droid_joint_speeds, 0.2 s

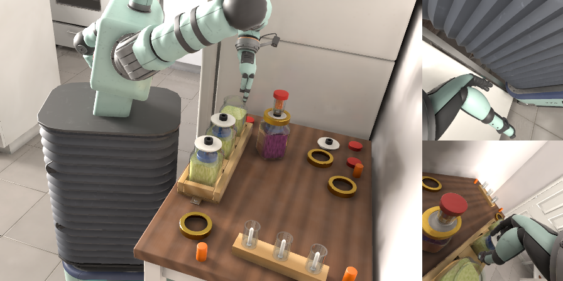R joints 133 58 -104 125 -109 130 -45, 371 -188 1003, 0 0 -100, -17 -99 0, 25, tips 13 13 105, 13 66 105, 5 37 62. L joints -44 24 -6 97 96 -40 -96, 53 285 513, 0 0 -100, -65 76 0, 81, tips 13 10 103, 18 -89 104, 3 -89 105. Torso joints 181. Base. Camera 183 -1212 1521, 9 83 -55, 100 -5 8

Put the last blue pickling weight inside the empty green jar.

[0.17, -0.29, -0.08, -0.08, -0.33, -0.33, -0.78, 0.69, 0.000, 0.000, 0.000, 0.000, 0.000, 0.000, 0.000, 0.000, 0.000, 0.00, 0.00, 0.00, 0.00, 0.00, 0.00, 0.00, 0.00, 0.000, 0.000, 0.000, 0.000, 0.000, 0.000, 0.000, 0.000, 0.000, 0.000, 0.000, 0.000, 0.00]
